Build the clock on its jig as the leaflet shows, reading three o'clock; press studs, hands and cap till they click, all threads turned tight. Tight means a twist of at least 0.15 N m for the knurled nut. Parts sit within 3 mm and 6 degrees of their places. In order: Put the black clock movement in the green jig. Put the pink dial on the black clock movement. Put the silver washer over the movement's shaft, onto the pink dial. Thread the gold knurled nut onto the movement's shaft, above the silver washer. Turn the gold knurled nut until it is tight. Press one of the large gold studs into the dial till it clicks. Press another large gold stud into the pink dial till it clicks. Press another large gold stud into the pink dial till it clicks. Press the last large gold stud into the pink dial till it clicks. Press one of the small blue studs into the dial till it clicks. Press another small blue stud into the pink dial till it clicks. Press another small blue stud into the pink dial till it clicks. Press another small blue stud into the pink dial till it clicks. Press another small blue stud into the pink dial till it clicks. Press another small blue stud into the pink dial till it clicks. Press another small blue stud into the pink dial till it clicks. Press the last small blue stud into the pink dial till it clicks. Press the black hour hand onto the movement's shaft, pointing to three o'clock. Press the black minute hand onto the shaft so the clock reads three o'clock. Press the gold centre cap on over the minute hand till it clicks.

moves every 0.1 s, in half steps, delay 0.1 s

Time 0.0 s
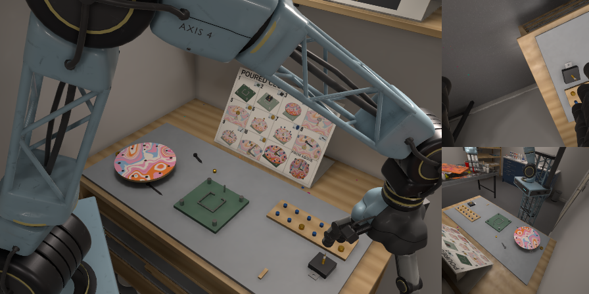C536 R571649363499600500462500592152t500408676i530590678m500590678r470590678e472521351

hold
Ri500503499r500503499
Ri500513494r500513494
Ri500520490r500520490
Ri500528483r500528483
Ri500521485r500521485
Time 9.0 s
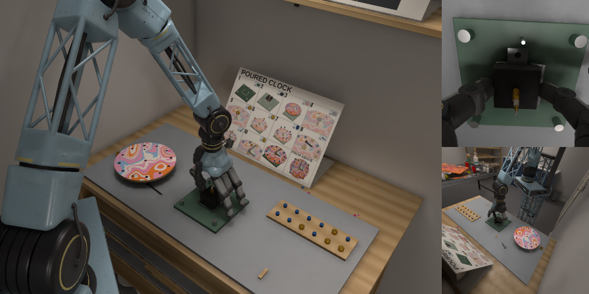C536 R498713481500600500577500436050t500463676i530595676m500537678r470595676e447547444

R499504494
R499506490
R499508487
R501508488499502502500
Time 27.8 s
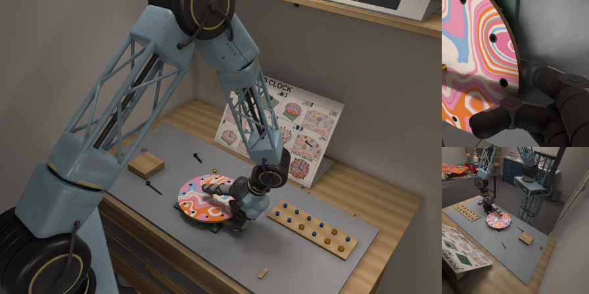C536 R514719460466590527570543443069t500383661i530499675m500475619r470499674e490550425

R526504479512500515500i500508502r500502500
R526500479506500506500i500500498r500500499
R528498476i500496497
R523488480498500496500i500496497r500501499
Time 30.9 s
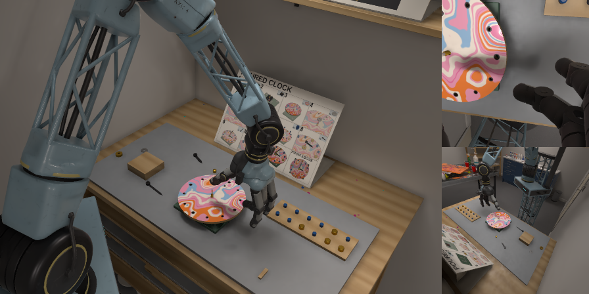C536 R521697454489599508577514437109t500395669i530576682m500527680r470577683e464535423

Rt500506503i500518487r500516489
Ri500512490r500512490
Rt500501500i500510492r500510492
R494500506t500504500m500498499
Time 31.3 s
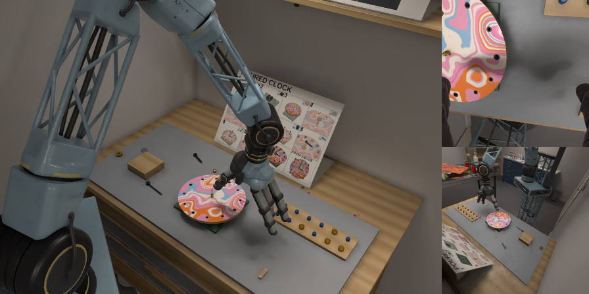C536 R521697454489599508577514437152t500407676i530619661m500589679r470619662e464535423

R482500519500496500500t500507500m500494500
R468500537499494497500t500509500m500491500e473502515
R456500548499492497500t500510500m500490500e464500522
R449500555499490497500t500510500m500490500e462500520
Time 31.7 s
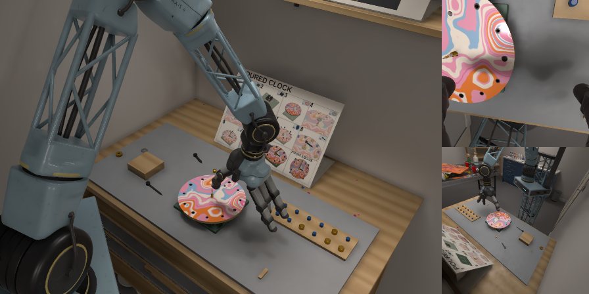C536 R518697458489599508578513439146t500414676i530625657m500583678r470625657e462535424

R447500558499490497500t500508500m500490500e463500519
R447500558499490497500t500507500m500490500e463502519
R447498558499490497500t500506500m500489500e463502519
R448500556501490498500t500506499m500489499e466504518
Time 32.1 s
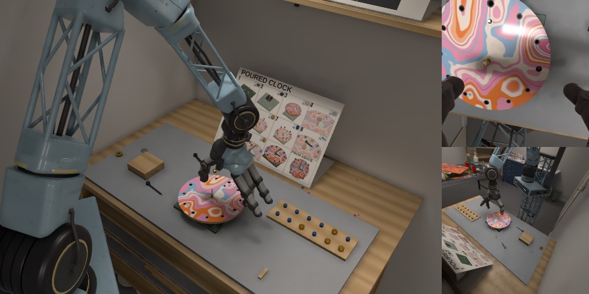C536 R507697470491599506582511444122t500425677i530625657m500570678r470625657e454536428

R448500556501492498500t500507499m500489499
R448500556499492497500t500508499m500489500
R447498558499490497500t500508500m500489501
R447500558498490499500t500509500m500489499
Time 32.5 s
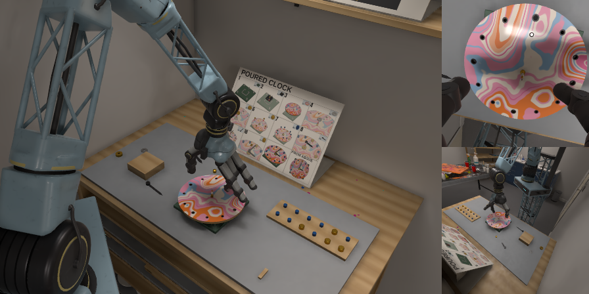C536 R496697481493600506586509450101t500432676i530625657m500557678r470625657e446537432

R448500556500490500500t500509500m500489493
R449500558501490498500t500510500m500489488
R448500556499490497500t500509500m500489485
R447500558499490497500t500509500m500490489
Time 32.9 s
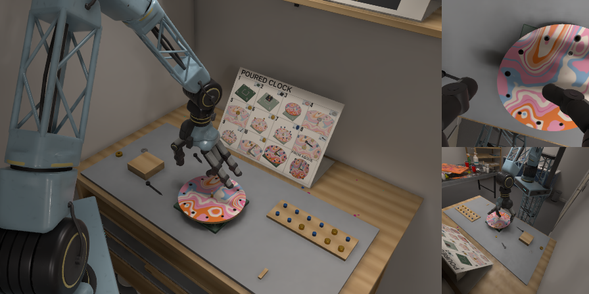C536 R485697493493600504590508456076t500442676i530625657m500541671r470625657e439539437

R447500558499490497500t500509496m500491494
R448498556501490498500t500511491m500497498
R449498555500492500500t500511486m500497499
R448500556498492499500t500511485
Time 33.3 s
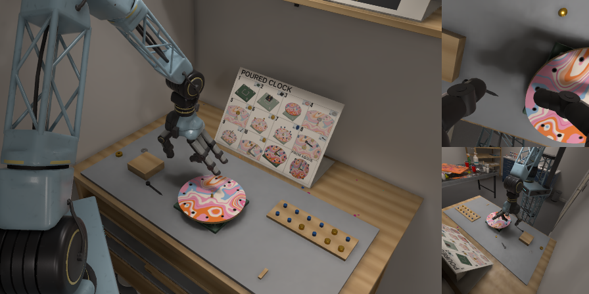C536 R475697505495600503593506463053t500454672i530625657m500531661r470625657e432541441

R449500558499490497500t500510490
R447500558499490497500t500506498m500497499
R448500556501490498500t500502504i500497503m500488495r500497502e463522523
R448500556501490498500t500495502i500499500m500499500r500500499e463524523
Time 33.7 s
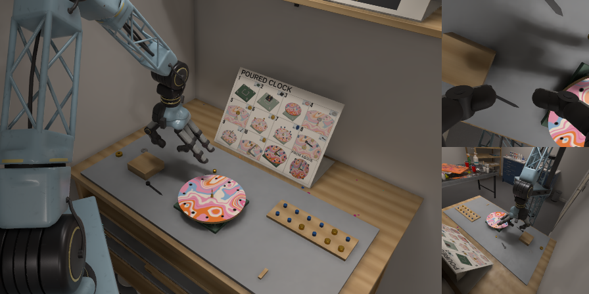C536 R464697517496600502595504469038t500467658i530625657m500529660r470625657e425545446

R448500556499490497500t500499498m500503501r500501499
R448502556498490499500t500503497i500502498
R448506556498492499500t500503498i500499501m500495498r500498502
R448510556498490499500t500498499i500501500m500501501r500500501
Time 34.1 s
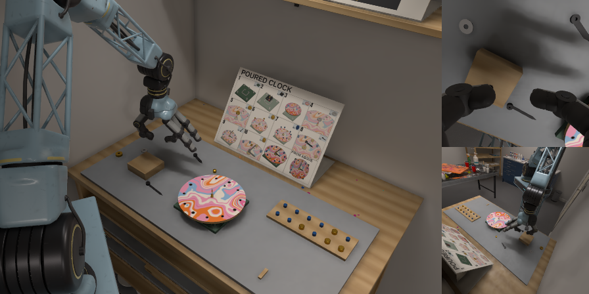C536 R453697529498600501597502475038t500466659i530624657m500527659r470625656e418550451

R449514555501490498500t500500499
R450522553501490498500t500502500i500501499
R454532551501492498500
R460544545500494500500
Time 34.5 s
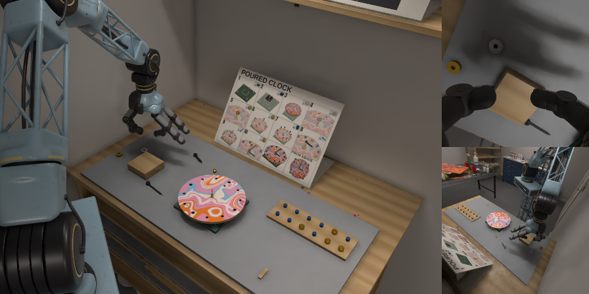C536 R442700540499600500598501482037t500467658i530624657m500528660r470624658e412558456

R468556537500494500500r500501499
R478556522
R489542509
R499528502r500502498
